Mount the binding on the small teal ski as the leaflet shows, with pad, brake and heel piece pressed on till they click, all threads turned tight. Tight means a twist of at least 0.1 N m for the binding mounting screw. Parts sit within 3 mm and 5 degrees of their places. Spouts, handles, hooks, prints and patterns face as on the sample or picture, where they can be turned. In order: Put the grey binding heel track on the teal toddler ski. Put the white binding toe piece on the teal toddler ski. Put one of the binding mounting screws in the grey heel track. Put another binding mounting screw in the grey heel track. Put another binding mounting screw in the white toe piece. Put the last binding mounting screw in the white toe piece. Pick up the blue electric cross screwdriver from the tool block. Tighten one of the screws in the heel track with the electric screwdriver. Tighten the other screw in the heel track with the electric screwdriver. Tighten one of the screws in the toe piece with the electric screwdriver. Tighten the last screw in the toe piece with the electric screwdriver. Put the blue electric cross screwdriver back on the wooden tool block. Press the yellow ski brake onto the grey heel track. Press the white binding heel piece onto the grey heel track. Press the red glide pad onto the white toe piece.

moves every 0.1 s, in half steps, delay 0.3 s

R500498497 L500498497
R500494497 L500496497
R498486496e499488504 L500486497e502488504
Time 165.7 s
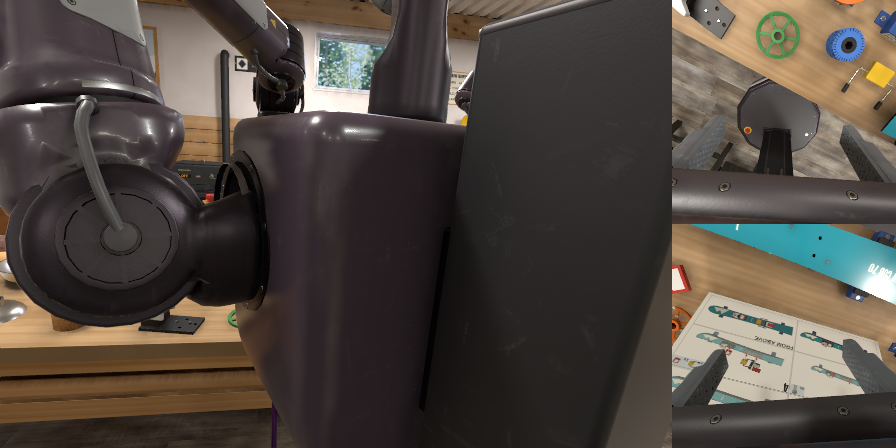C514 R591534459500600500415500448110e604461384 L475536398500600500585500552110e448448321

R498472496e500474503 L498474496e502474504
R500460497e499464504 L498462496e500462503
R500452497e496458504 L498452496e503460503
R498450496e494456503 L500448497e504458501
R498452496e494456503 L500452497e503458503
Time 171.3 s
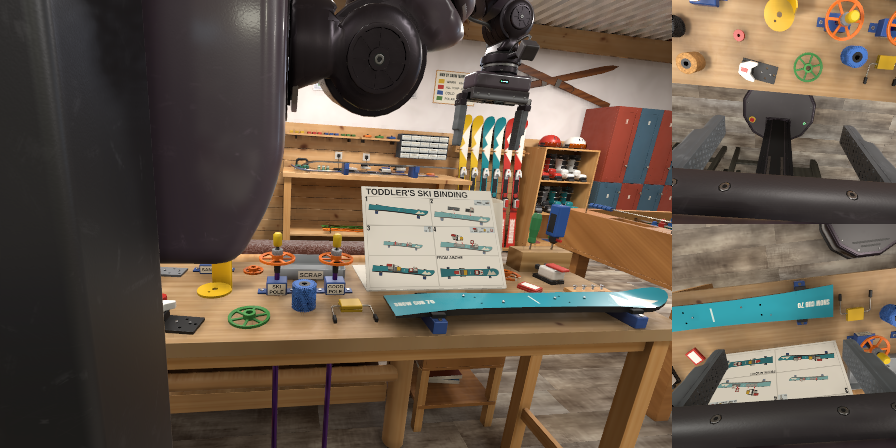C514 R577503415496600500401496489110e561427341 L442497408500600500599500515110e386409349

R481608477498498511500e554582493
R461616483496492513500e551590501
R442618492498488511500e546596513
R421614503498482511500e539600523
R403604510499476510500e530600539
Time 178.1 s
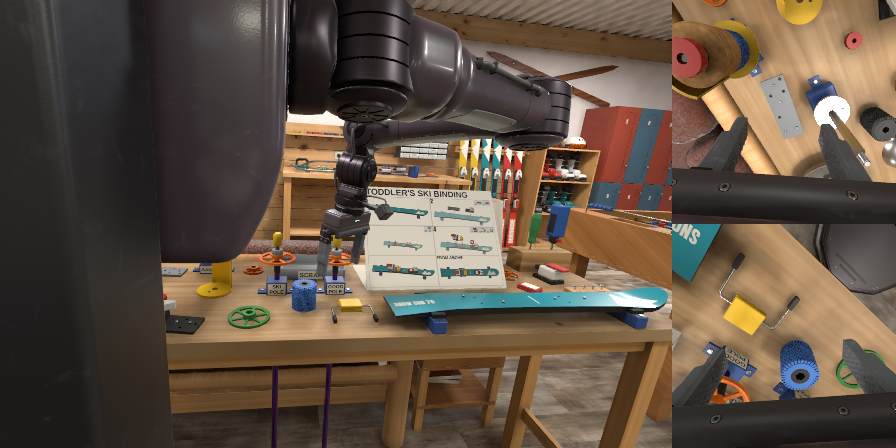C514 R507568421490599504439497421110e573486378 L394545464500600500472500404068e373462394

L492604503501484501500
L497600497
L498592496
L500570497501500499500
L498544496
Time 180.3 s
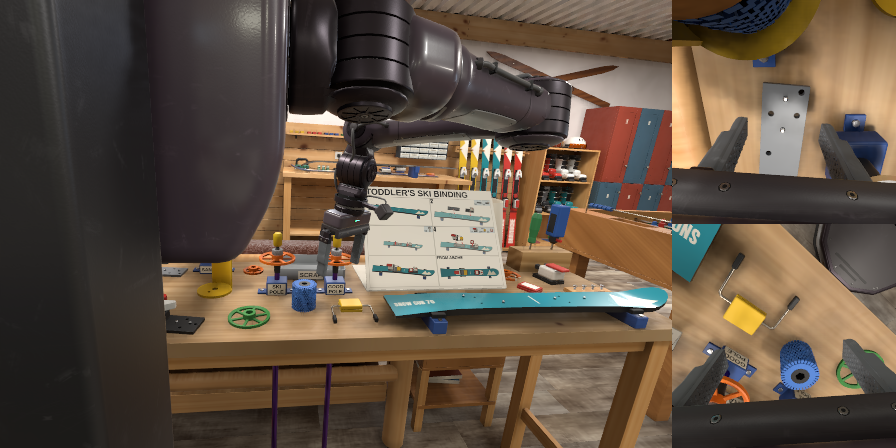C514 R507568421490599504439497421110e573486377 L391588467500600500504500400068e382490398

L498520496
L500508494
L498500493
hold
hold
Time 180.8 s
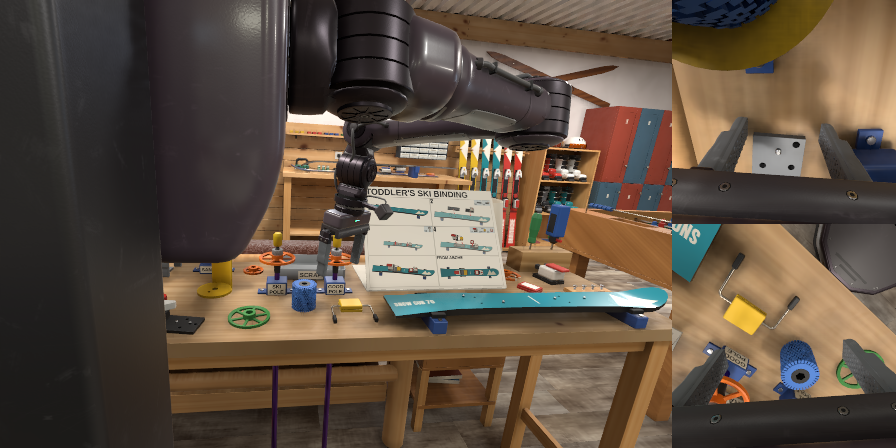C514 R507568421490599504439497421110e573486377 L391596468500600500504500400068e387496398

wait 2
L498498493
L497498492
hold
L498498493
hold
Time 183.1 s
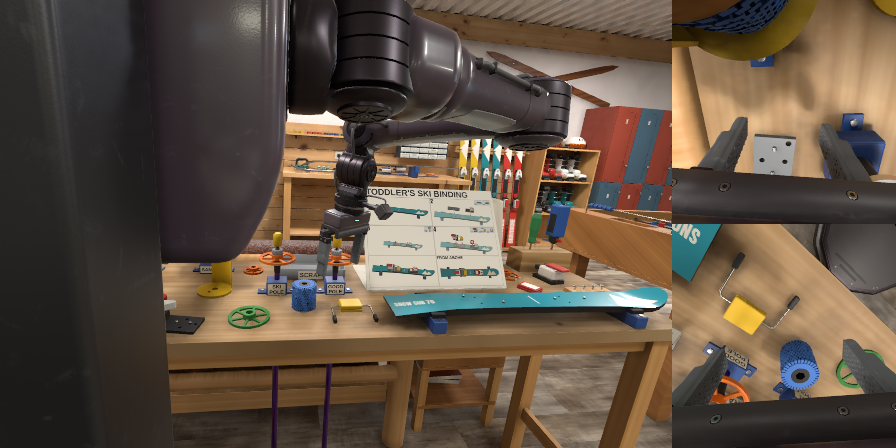C514 R507568421490599504439497421110e573486378 L391584467500600500504500400068e380486398

L462428494
L436470495
L418516497
L415544500
L421554500
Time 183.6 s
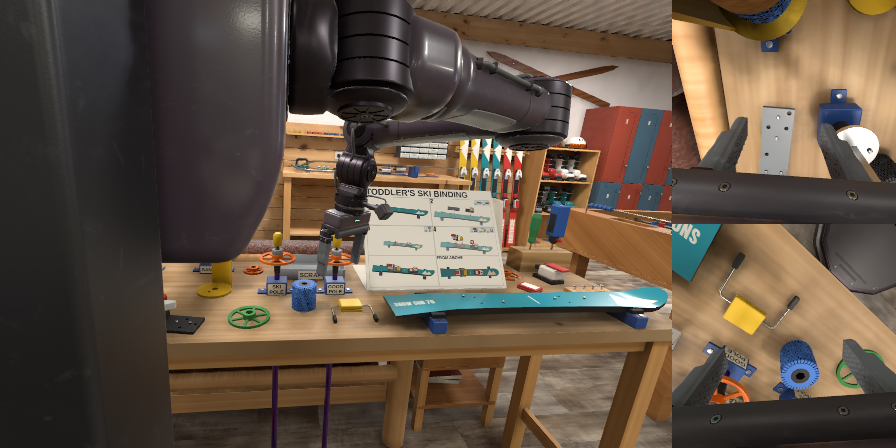C514 R507568421490599504439497421110e573486378 L385565467500600500504500400068e373475396

L442562498
L462564494503500500500
L481552494
L491534495
L498516496
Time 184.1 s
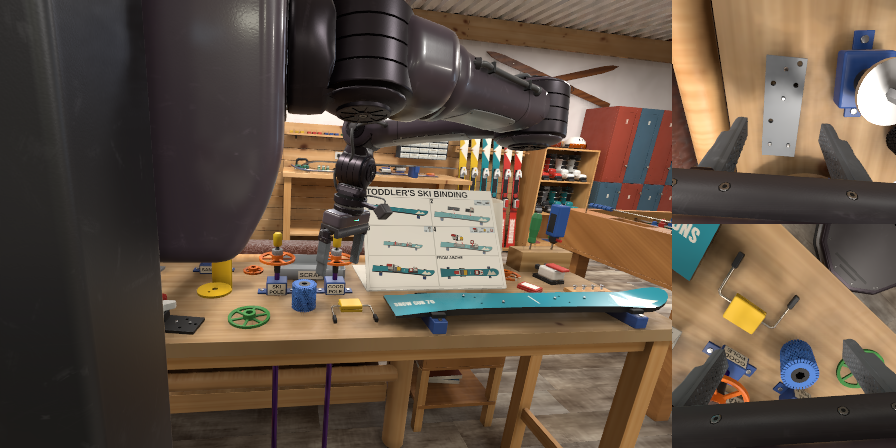C514 R506568421490599504439497421110e573486378 L366579468500600499504499400068e374487396

hold
hold
L501496493500500500500
hold
L498498493
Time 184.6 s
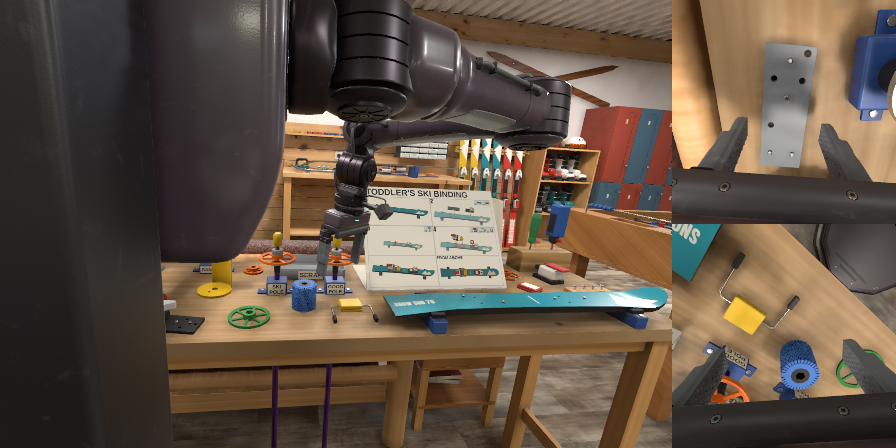C514 R507568421490599504439497421110e573486378 L364586468500600500504500400068e376491396

hold
hold
hold
hold
L503498491
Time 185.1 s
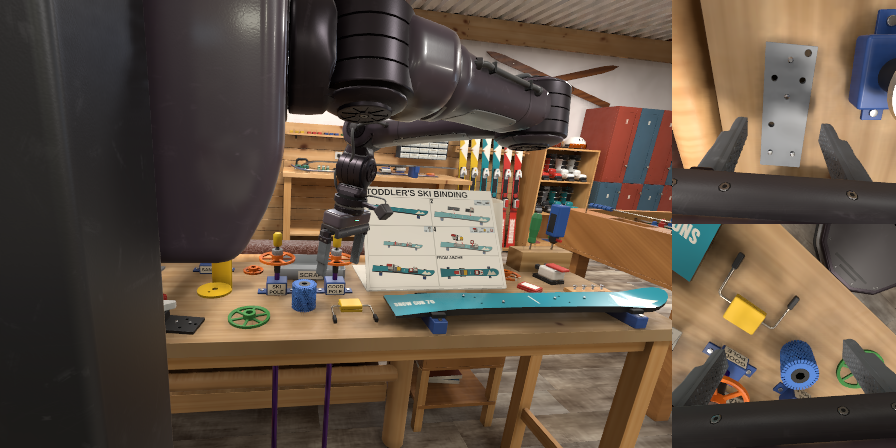C514 R506568421490599504439497421110e573486378 L364586468500600500504500400068e377491396

hold
L500498492
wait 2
L500510492
L500524492
L500534492
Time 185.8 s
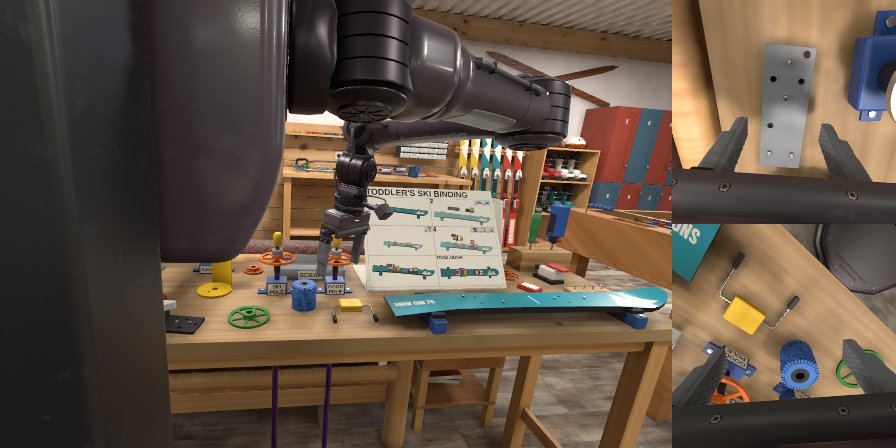C514 R506568421490599504439497421110e573486378 L364586468500600500504500400068e376491396

L500536494
L500530494
L501520493
hold
L500500492
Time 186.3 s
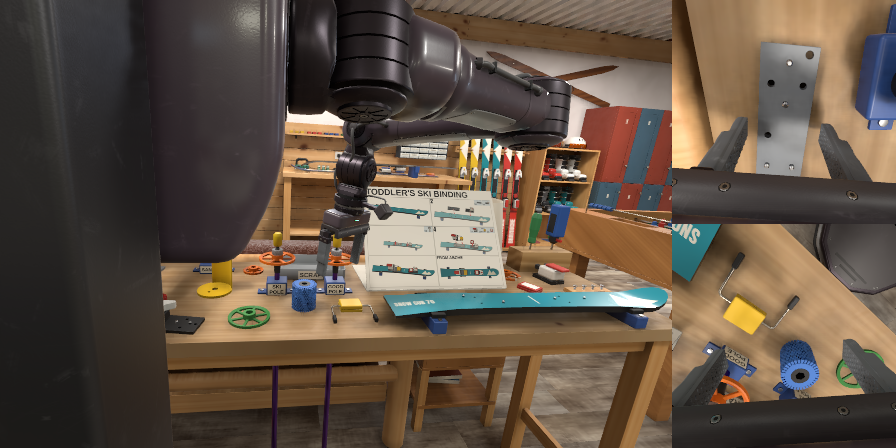C514 R507568421490599504439497421110e573486378 L364595468500600500504500400068e382499396

hold
hold
R499498499500500500464 L498498493500500500460
L498498493500500500460
L501496493500500500460
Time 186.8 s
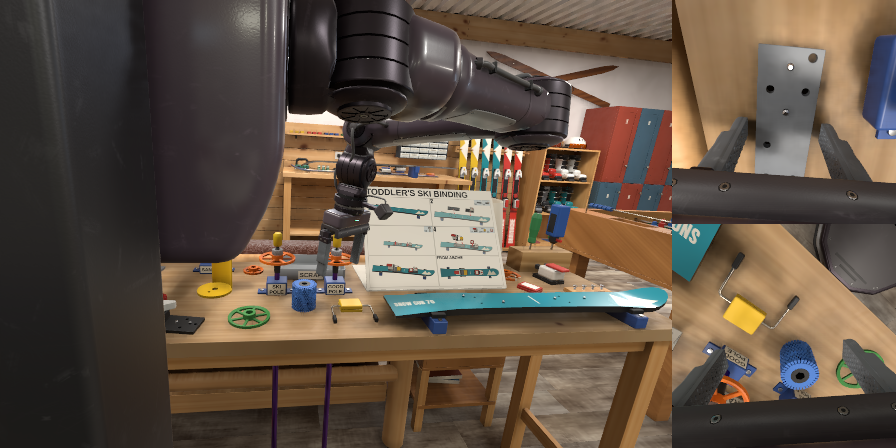C514 R507568421490599504439497421110e573486378 L364596468500600500504500400068e383500396

hold
L500496492500500500460
L500498492501500499460
L498498493501500499490
L498498493500500500490
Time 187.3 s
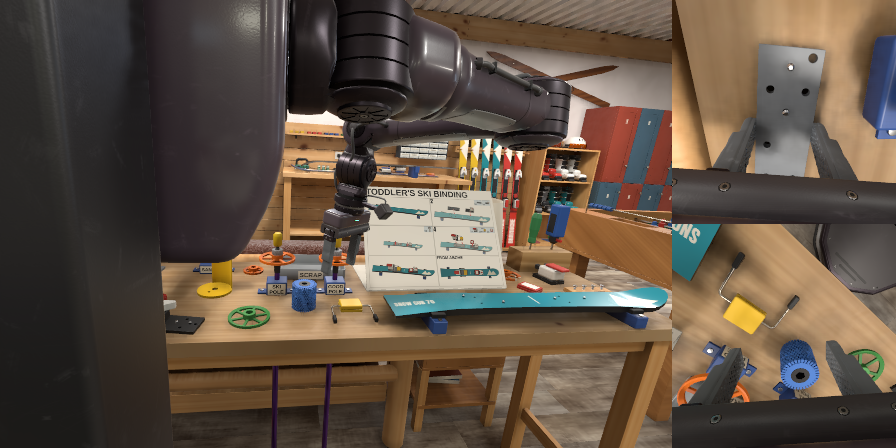C514 R506568421490599504439497421074e573486378 L364596468500600500504500400051e383501396

R489500495500498500500 L498498493500500500490
R473502491501494499500
R447506486500490497500 L501498493
R422508481498484496500e453496571
R403510478498480496500e435480587 L498488493
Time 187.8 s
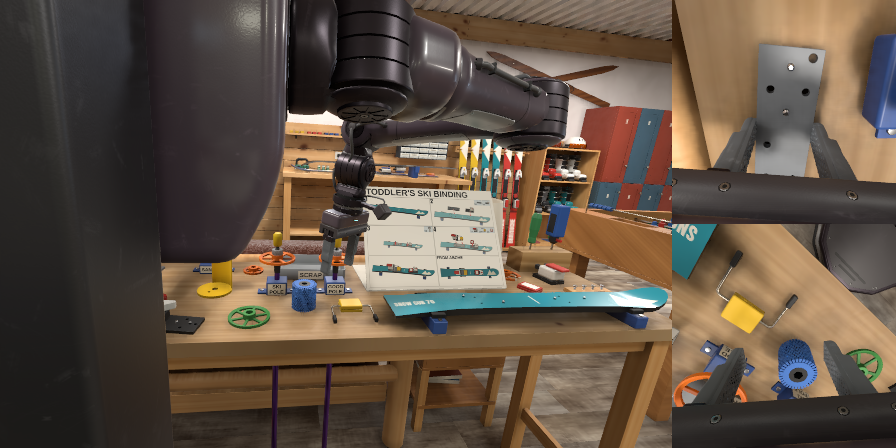C514 R504568421490599504440497420074e572487379 L364596468500600500504500400051e383501396

R396510476500480497500e418472590 L497470494
R393510474500480497500e404470588 L497446492
R394510475500478497500e391472581 L500420489
R394512475500478497500 L498400484
R393512474498478496500e384504556 L496392477
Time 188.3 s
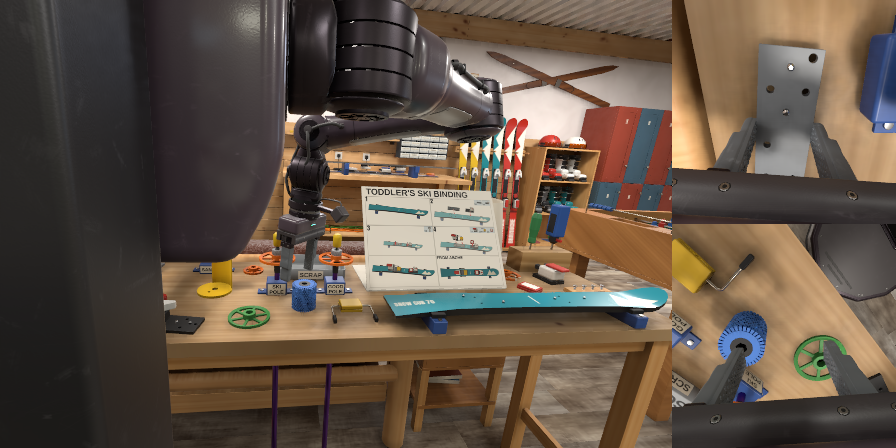C514 R476571415493600501457498410074e553482401 L364588468500600500504500400051e380495396

R393510474500478497500e374492547 L495392473
R394510475500478497500 L493394469
R393512477500478497500e376502521 L493394469
R394512475500478497500 L495394470e481432477
R399510476503478497500 L492396468e488426475
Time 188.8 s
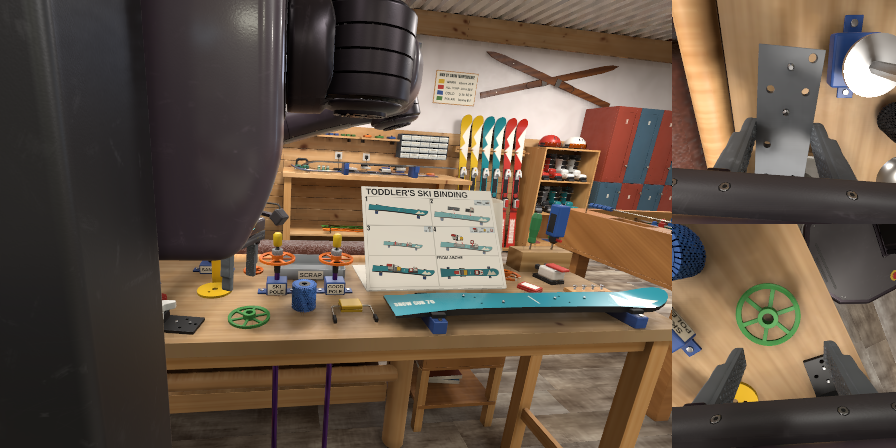C514 R446575408497600499477499403074e520480415 L362560463500600501504501400051e362473391

R406510478503480497500 L490396464e489428471
R423508480501484499500 L486416448e475438457
R446506485500488500500 L476446426
R470504491e466494490 L473494420
R490500496 L479546434
